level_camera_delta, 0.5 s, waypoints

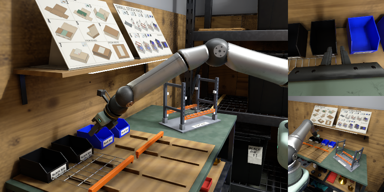R -204 368 968, -62 72 32, 46 0 89, 22. Base. Camera 1319, 0 22 97, 100 0 0

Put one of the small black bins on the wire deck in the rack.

R473553515500500500500 B500500500
